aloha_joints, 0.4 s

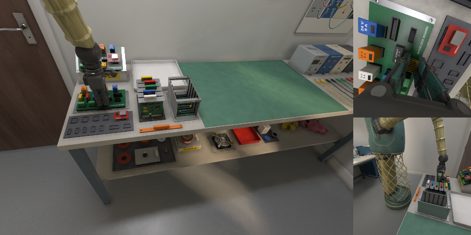R joints 113 -10 -5 95 25 -20 66, 744 -172 49, 0 0 -100, -99 -14 0, 21. Torso joints 806. Base. Camera 112 -412 580, 69 -13 -71, -9 -99 9
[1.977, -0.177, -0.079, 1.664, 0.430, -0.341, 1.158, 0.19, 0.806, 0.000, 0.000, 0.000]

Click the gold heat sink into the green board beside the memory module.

[1.979, -0.177, -0.081, 1.659, 0.429, -0.357, 1.159, 0.28, 0.807, 0.000, 0.000, 0.000]
